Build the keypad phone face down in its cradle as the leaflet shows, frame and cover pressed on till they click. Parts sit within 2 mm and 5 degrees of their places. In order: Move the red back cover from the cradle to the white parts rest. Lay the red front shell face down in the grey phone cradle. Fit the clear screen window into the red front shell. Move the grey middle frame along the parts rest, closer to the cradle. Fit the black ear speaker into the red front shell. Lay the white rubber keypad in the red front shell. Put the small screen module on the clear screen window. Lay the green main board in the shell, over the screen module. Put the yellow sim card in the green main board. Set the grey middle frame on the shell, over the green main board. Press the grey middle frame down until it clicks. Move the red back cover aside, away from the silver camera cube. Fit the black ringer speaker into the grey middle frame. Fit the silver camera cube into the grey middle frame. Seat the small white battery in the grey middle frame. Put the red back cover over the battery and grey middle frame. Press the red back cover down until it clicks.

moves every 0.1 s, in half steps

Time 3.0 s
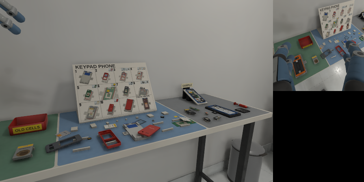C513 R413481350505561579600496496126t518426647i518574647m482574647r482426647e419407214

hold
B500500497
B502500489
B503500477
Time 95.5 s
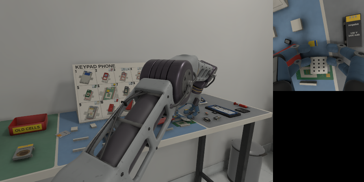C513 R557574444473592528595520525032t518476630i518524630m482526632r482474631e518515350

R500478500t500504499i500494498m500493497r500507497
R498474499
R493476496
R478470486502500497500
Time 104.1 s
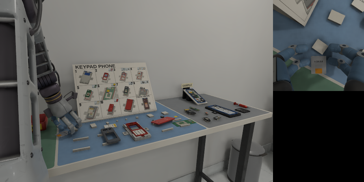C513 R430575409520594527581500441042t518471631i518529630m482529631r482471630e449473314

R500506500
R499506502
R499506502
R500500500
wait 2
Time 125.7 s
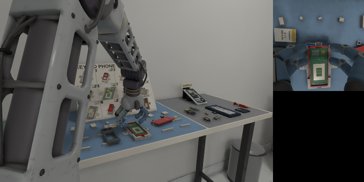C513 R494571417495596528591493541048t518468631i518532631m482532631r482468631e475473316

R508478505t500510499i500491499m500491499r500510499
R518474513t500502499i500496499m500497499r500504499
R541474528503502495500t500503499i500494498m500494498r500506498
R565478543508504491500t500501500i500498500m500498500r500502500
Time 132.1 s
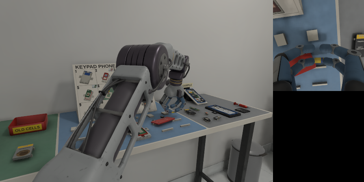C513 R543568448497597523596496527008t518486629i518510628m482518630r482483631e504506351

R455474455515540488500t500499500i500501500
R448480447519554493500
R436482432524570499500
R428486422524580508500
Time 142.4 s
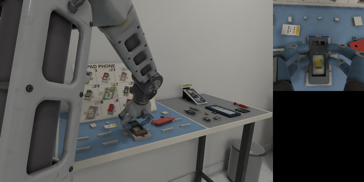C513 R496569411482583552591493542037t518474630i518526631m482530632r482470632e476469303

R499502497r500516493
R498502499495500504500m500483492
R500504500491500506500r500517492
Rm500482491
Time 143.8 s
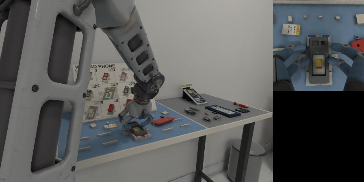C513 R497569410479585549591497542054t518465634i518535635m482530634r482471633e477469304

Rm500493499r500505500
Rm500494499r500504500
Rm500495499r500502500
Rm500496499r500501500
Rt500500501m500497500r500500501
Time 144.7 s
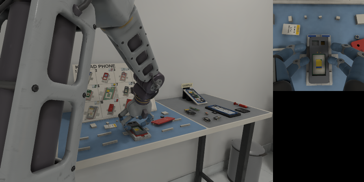C513 R496570411480585549591497542054t518465635i518535635m482530634r482469635e477469304

Rm500502500r500496500
Rm500503500
Rm500504501
hold
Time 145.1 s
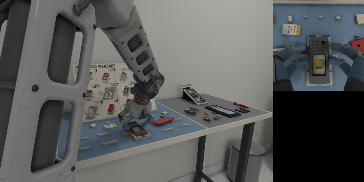C513 R496570411480585549591497542054t518465635i518535635m482533635r482465635e477469305

Rr500499500
Rm500502500
Rt500502497i500498498m500500498r500501498
R500492500t500505495i500495496m500496495r500505495
R500486500
R500492504496500500500i500496498m500496498r500504498
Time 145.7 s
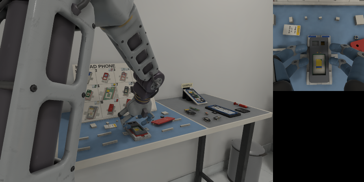C513 R496568411480585549591497542045t518469631i518531631m482531631r482469631e477469304

R499502506492500497500i500496499m500496499r500504499
R499506506t500501500i500497500r500503500
Rt500502500
Rt500502500
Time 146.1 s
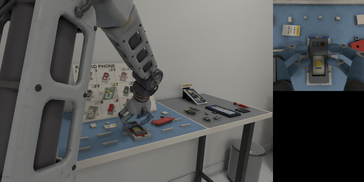C513 R496569411480587546591498542040t518471631i518527631m482528630r482472631e477470306

Rt500504499i500497499m500497499r500503499
Rt500501500i500499500m500499500r500501500
R500506500i500501500
R500512500m500501501
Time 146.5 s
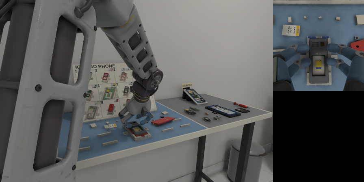C513 R496569411481587546591498542037t518473630i518526630m482526630r482474630e477470306

R500514500i500501500r500499500
R501516498r500499501
R499520497
R499522497
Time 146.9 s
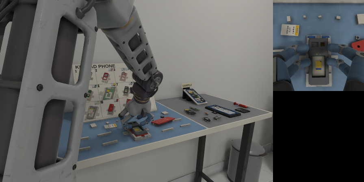C513 R496570412481586546591498542038t518473631i518527630m482527629r482474628e477470306

R499524497m500501502r500499503
R499524497r500498504
R499524497m500501503
R499526497r500497505
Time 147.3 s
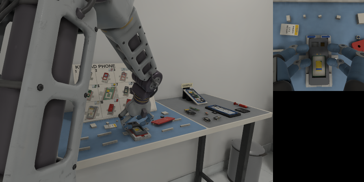C513 R496571412481587546591497542038t518473630i518527630m482527629r482474628e477470307

Rr500497506
Rm500502504
Rr500496507
R499528497
Rm500502504r500495507
R499528497m500503505r500495508
hold
Rr500494508
Rr500494508
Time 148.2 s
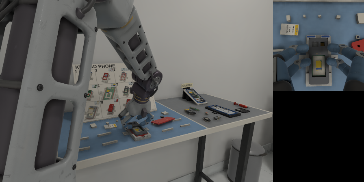C513 R496570411481587546591497542038t518473630i518527630m482526630r482474629e477470306

Rm500504504
Rr500493508
R502500501500500500500t500499500i500501500m500506504r500491508
R500496500502500501500t500495500i500505500m500511504r500486508
R499492502t500495502i500506502m500511503r500483507
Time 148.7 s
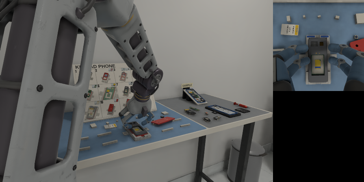C513 R497569411481587545591498542044t518470631i518530631m482533634r482470634e477470306

R502484504m500503499r500485504
R511470509502496497500i500502501m500498498r500496499
R529468525497474479500r500506495
R543476541492448460500r500508495
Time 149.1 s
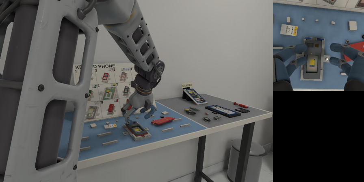C513 R501564415484589542584490553049t518468633i518533632m482534633r482463635e478470306

R549488547489428449500m500499499
R547496541489420449500
R548504537487414452500r500501499
R548508532485410460500
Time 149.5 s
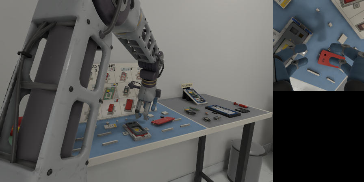C513 R511563423497596528533474591049t518467632i518533632m482533632r482467632e481475319

R550508529477408472500
R551506527469408485500
R550504526462412497500
R545504523456420506500
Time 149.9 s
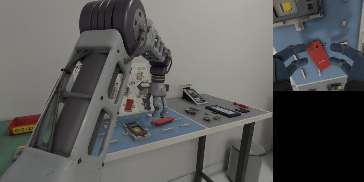C513 R522564427494600502468496595049t518467632i518533632m482533632r482467632e489487336

R538502519458436511500
R530502516461450513500
R520502510471466513500
R510506506480478509500
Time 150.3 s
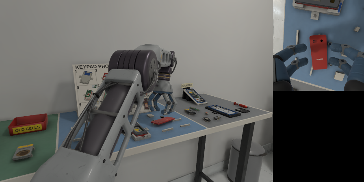C513 R527564429489596475439513578049t518467632i518533632m482533632r482467632e498509356

R506502501490490505500
hold
R500500500
hold
hold
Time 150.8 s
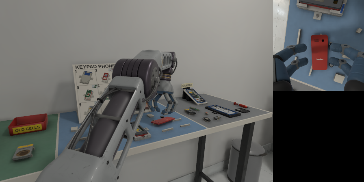C513 R528565429488595472437514576049t518467632i518533632m482533632r482467632e499515360

hold
R497506501501500498500
R497514501502498497500
R498526499
R500534496
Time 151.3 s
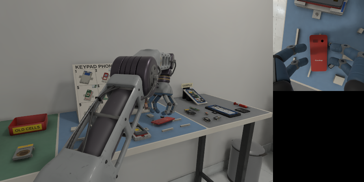C513 R527568429490596473436515576049t518467632i518533632m482533632r482467632e498513359

R501536494499500497500
R503528495
R501520498
R501510498
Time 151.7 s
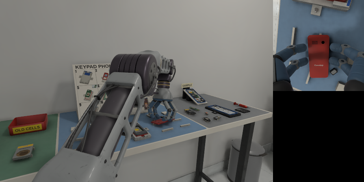C513 R528574428491596473436516576049t518467632i518533632m482533632r482467632e498512358

R500504500
hold
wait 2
Rt500503498i500497499m500497499r500504499
Rt500504498i500495499m500495499r500505499
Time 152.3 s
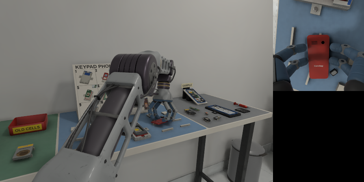C513 R528574428491596473436516576048t518468632i518532632m482532632r482467632e498512358

hold
Rr500503499
Rt500502500
Rm500497499r500503499
Rm500496499r500504499
hold
Rm500495499r500505499
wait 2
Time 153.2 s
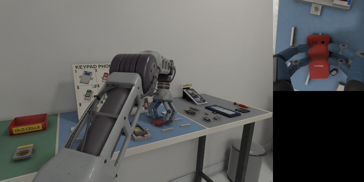C513 R528574428491596473436516576039t518473631i518528631m482530631r482470631e498512358

R500490500m500494498r500506498
R500478500
R501472498m500493498r500507498
R499474497500502500500
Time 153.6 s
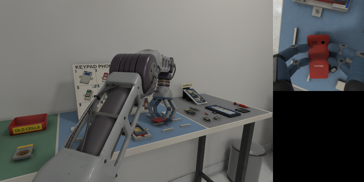C513 R528571428491596473436516576039t518473631i518528631m482530631r482470631e498511358

R497466489504512498500m500492497r500508497
R496458483507528493500
R494464480513554487500m500491497r500509497
R492482483517576484500
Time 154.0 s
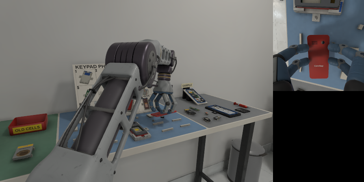C513 R527564426491597479454514588039t518473631i518528631m482530631r482470631e496503351

R492488483518588486500
R495494485519592488500m500490496r500510496
R500498486518594494500
R502500485515594498500m500489496r500511496
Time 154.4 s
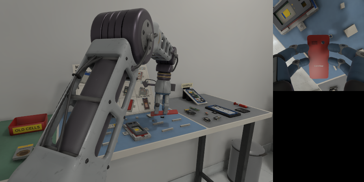C513 R526562423492600498518503598039t518473631i518528631m482530631r482470631e493489338

R504504486514594504500
R507506485512594507500r500512495
R511514483511590512500m500488495
R510520480511580512500
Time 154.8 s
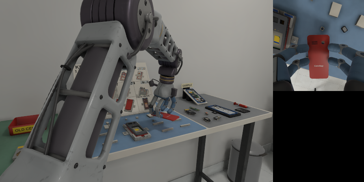C513 R527564420491599513576498565039t518473631i518528631m482530631r482470631e492483329

R507532481508556510500m500487495r500513495
R503540483503532507500
R501536491m500486494r500514494
R499524497
